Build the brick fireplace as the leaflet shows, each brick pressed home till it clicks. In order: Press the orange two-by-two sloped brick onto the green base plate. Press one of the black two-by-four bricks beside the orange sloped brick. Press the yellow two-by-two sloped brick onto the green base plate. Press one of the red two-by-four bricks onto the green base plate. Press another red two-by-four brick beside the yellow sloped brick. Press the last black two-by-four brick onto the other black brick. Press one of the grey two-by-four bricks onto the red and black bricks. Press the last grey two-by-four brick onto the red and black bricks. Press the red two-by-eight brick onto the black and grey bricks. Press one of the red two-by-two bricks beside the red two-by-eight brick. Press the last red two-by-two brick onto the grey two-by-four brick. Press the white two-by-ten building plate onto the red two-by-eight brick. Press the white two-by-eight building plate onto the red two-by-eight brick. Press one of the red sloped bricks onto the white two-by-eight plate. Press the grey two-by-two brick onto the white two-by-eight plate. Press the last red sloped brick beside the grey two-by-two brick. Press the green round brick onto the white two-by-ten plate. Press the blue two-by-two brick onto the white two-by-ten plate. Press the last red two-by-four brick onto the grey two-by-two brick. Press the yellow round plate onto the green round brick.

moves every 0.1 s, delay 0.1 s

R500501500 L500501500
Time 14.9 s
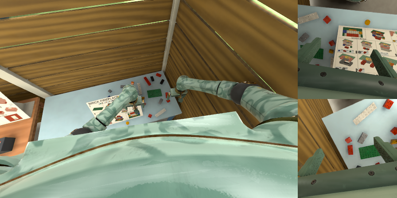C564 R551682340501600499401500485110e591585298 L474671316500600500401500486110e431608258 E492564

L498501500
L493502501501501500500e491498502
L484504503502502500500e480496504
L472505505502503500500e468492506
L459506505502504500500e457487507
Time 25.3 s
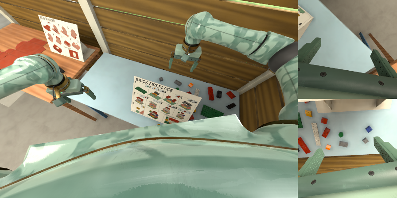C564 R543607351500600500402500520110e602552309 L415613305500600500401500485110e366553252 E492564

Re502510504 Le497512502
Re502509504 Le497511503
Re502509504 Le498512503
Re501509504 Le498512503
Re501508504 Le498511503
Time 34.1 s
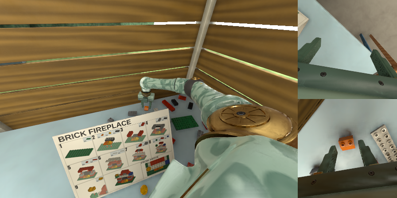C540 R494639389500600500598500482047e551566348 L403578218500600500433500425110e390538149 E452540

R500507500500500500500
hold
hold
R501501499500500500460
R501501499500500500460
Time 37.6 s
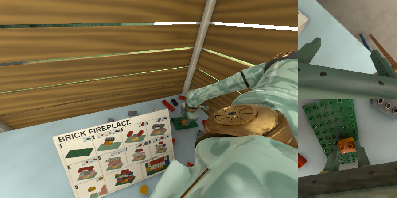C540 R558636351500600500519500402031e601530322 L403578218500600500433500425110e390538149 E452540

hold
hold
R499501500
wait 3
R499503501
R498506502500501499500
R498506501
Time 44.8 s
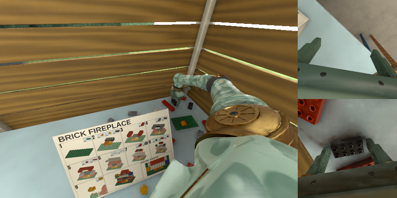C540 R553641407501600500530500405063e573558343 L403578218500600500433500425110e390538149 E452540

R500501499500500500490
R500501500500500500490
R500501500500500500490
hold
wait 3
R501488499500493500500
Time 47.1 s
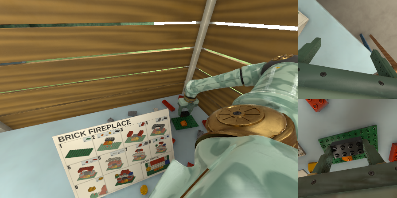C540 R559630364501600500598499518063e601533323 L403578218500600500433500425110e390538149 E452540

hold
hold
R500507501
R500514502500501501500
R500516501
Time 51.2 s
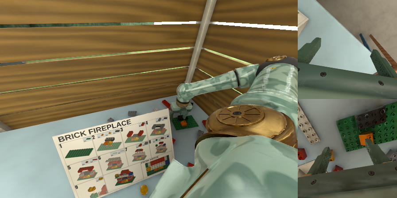C540 R540628350501600501599499512053e597537328 L403578218500600500433500425110e390538149 E452540

R473511477499503501500
R484514486500502500500
R493510493
R498504498
hold
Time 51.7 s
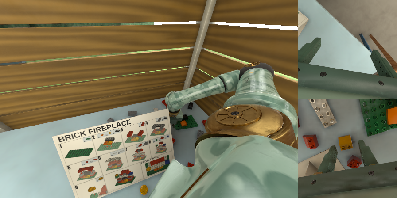C540 R529632341501600501600499507048e592542333 L403578218500600500433500425110e390538149 E452540

R500501500
R500502500
R498504498499501500500
R496508496
R497516497
R499522498
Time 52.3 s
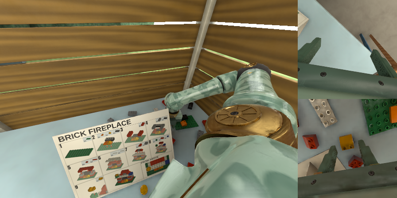C540 R528634340500600500600500507048e591543334 L403578218500600500433500425110e390538149 E452540

R501518499
R500510500
hold
hold
R501501500500500501460
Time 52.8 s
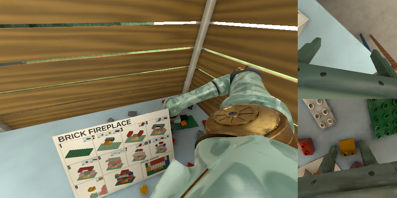C540 R528641340500600500600500507048e588547336 L403578218500600500433500425110e390538149 E452540

R501501500500500501460
R500501499500500500460
R500501499500500500490
R500501500500500500490
R501501500500500500490
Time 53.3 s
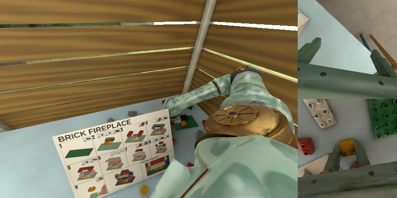C540 R528641340500600500600500507031e589546335 L403578218500600500433500425110e390538149 E452540

R500501500
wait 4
R501490500500507500500
R504479501500515500500
R510474503500523500500
R517474506500529500500
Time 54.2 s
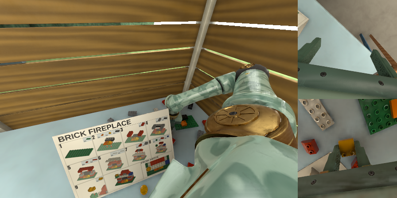C540 R529635340500600500600500491031e591544334 L403578218500600500433500425110e390538149 E452540

R525478509500532500500
R532485511499533500500e520480477
R535492513499534500500
R536497513500534500500
R537500513500534499500
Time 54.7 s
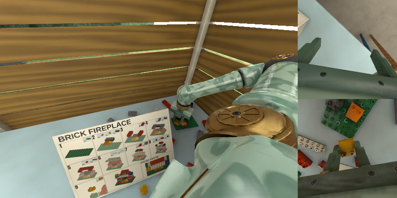C540 R547626347499600500571500430031e602531321 L403578218500600500433500425110e390538149 E452540

R536501513500533499500
R535504513500532500500e507492487
R531507512500528500500e506496490
R522511508500522500500
R512514504500515500500
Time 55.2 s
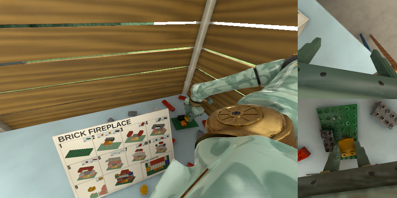C540 R563627353500600500527500404031e605527316 L403578218500600500433500425110e390538149 E452540

R505510502500507500500
hold
hold
hold
hold
R501511500
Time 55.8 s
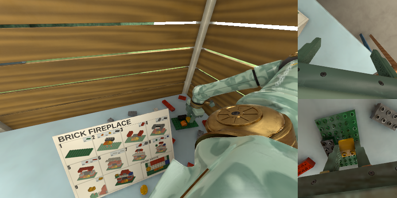C540 R565630353500600500518500402031e604527317 L403578218500600500433500425110e390538149 E452540

R502519500500500499500
R501518500
R499512500
R499508499
R499505499
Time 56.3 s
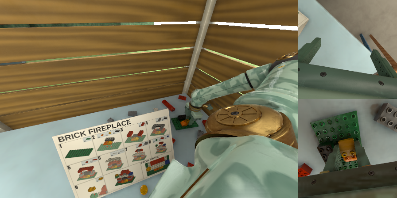C540 R565638353501600500518500402031e602531321 L403578218500600500433500425110e390538149 E452540

R500504500
R500504500
hold
hold
R501504500
R501507500
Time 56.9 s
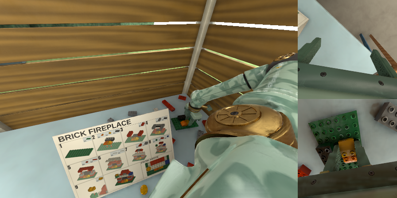C540 R565639354501600500518500402031e602531321 L403578218500600500433500425110e390538149 E452540

R501509500
R501510500
hold
R501509500500501500500
hold
hold
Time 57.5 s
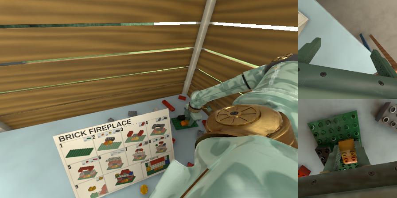C540 R565640354500600500518500402031e602532322 L403578219500600500433500425110e390538149 E452540

R501507500
R501506500
R501505500
R501504500
R501503500
R501502500500500500510
R500502500500500500507
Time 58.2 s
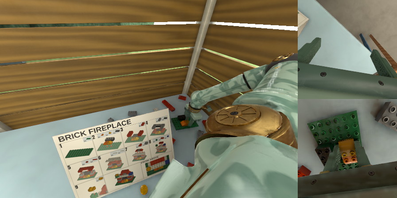C540 R565639354500600500517500402031e602531322 L403578218500600500433500425110e390538149 E452540

R500502500
hold
hold
hold
R497484500500501500500
R491469501500503500500e508490487
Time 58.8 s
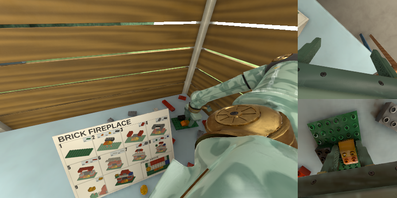C540 R565639353500600500517500402038e602532321 L403578218500600500433500425110e390538149 E452540

R475472503500507500500
R457483505500510501500
R447493507499512500500
R445498508499513500540
R446500508500512500540
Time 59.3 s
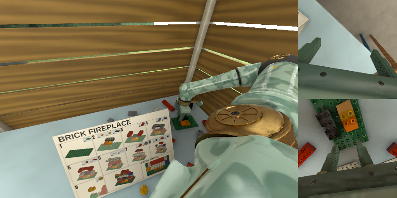C540 R545628356500600500501500400038e600533324 L403578218500600500433500425110e390538149 E452540

R445501507500512501528
R445501507500512501500
R446501507500512500500
R447502507500512500500
R451505506500511500500
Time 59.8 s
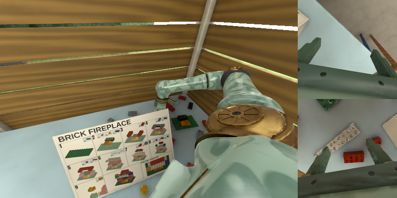C540 R512628361500600499476499403079e579552341 L403578218500600500433500425110e390538149 E452540

R464510505501509501500e469515513
R479514503501506501500
R491510502
hold
R501501499500500500500
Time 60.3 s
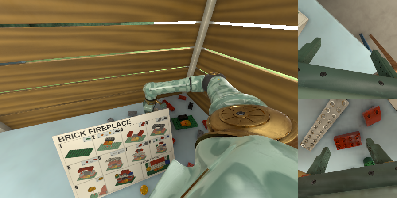C540 R501632362500600500467500406079e569557345 L403578218500600500433500425110e390538149 E452540

R501501499
R500503500
R500509499
R500516499
R500518499
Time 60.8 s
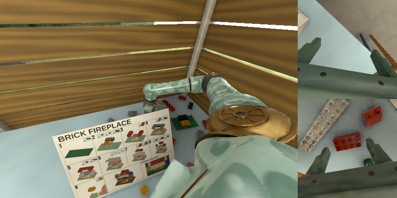C540 R501636362500600500467500406079e568558345 L403578218500600500433500425110e390538149 E452540

R500516500
R500512500
R500507500
R500504500
hold
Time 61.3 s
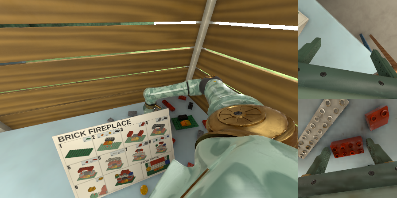C540 R501641362500600500467500406079e567561345 L403578218500600500433500425110e390538149 E452540

hold
R501500499500501500460
R501500499500501500460
R500501500500500500460
R500501500500500500490
R500501500500500500490
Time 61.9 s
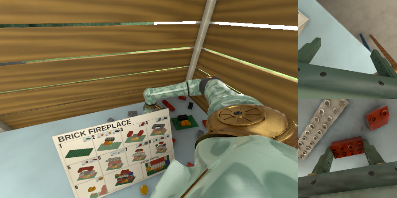C540 R501641362500600500466500406063e567560345 L403578218500600500433500425110e390538149 E452540

R500501500500500500490
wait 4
R502485499500498500500
R506469499500496500500
R520466498500491500500
R536473497500487500500
R546483496500485500500
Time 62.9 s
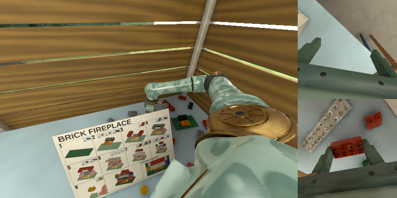C540 R505631362500600500473500404063e573555344 L403578218500600500433500425110e390538149 E452540

R551492495500485500500
R553497495500484499500
R553500496500484499500
R552504496500485500500
R548506496500486500500
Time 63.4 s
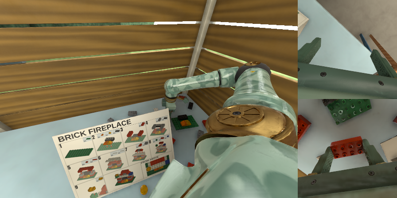C540 R535625359500600500505500400063e595538330 L403578218500600500433500425110e390538149 E452540

R534511497500490499500
R520515498500494499500
R508511499500497500500
R502504500
hold
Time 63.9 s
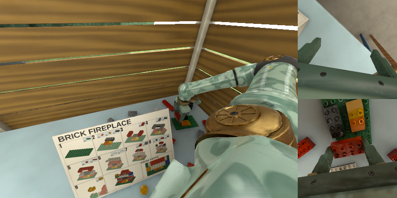C540 R548630358500600500518500402063e598534326 L403578218500600500433500425110e390538148 E452540

hold
R500511500499500500500
R500519500
R500518500
R501512500500500500500
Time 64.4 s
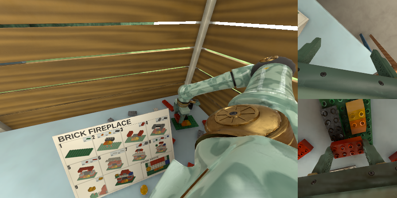C540 R548634358500600499518499402063e597536328 L403578218500600500433500425110e390538149 E452540

R501507500
R500505500
R500504500
R501504500
hold
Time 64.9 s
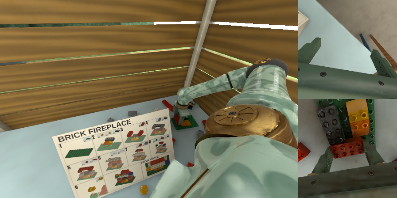C540 R548638358500600499518499402063e596538329 L403578218500600500433500425110e390538149 E452540

hold
hold
R500505500
R500509500
R500511500
R500514500
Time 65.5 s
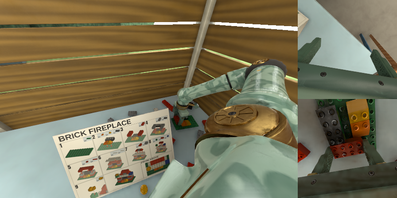C540 R548639359500600499518499402063e595538330 L403578219500600500433500425110e390538149 E452540

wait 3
R500509500
R500508500
R500506500
R500505500
R500503500
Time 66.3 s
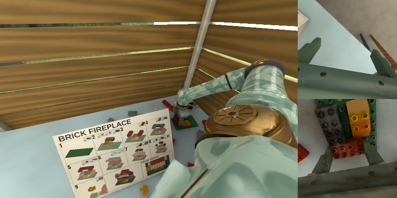C540 R548640359500600499518499402063e595538330 L403578218500600500433500425110e390538149 E452540

R500502500500500500510
R500502500500500500506
hold
hold
hold
hold
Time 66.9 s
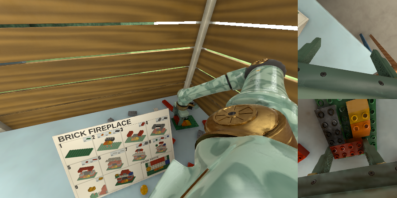C540 R548640358500600499518499402068e595538330 L403578218500600500433500425110e390538149 E452540

hold
hold
R500487500500501500500
R501474502501504500500
R504475508501512501500e510491489
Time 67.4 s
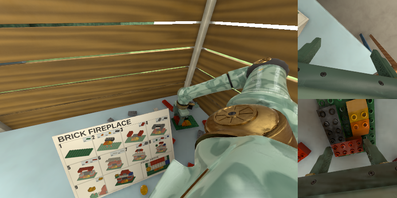C540 R548636358500600499517499401069e596537329 L403578218500600500433500425110e390538148 E452540

R507482515500520502500
R509490524500527503500
R511494530500530503511
R512497533500531503500
R513498534501532504500
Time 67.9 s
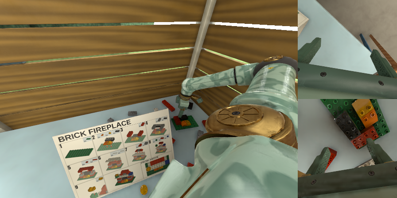C540 R553628372496600501467500406080e598535327 L403578218500600500433500425110e390538149 E452540

R513500534502532503500
R514501533502531503500
R514501534503531503500
R514501534503532502500
R514501534503532501500
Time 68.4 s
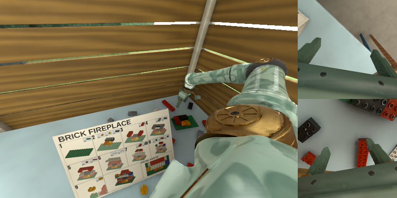C540 R560628391493599509419499442080e594539330 L403578218500600500433500425110e390538149 E452540

R514501534504532501500
R514500533504531501500
R515500534504531501500
R515501534504531500500
R515502533504531500500
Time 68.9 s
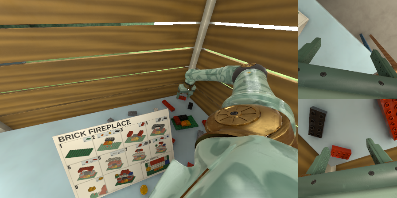C540 R568628409499598517400500498080e588545336 L403578218500600500433500425110e390538149 E452540

R514504531504530499500
R513506528504527499500
R509510519503520499500
R505512511501514499500
R502509505500507499500
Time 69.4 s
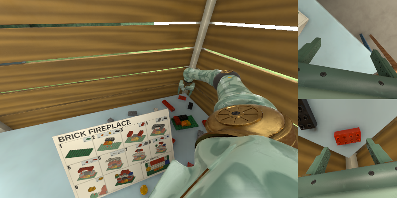C540 R573631421508598520408500539080e578553341 L403578218500600500433500425110e390538149 E452540

hold
hold
hold
R499508500
R498516499
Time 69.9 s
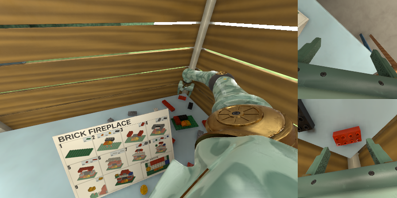C540 R573634422510598520409500542080e574556343 L403578219500600500433500425110e390538149 E452540

R499518499
R500516500501500500500
R500512500
R500507500
hold
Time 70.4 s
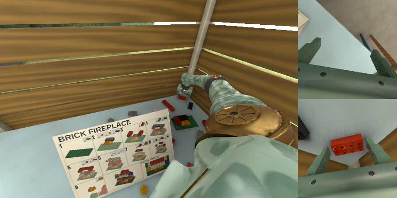C540 R573641422510597521409500542080e571560343 L403578218500600500433500425110e390538149 E452540

R500502500
R500501500500500500460
R500501500500500500460
R500500500500500500460
R501501499500500500490
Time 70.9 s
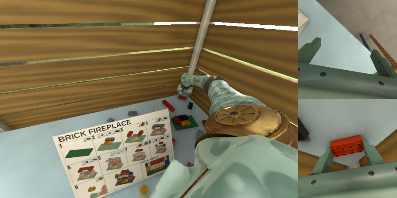C540 R573641422510597521409500542063e571560344 L403578218500600500433500425110e390538149 E452540

R501501499500500500490
R500501500500500500490
hold
hold
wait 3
R500491498500493500500
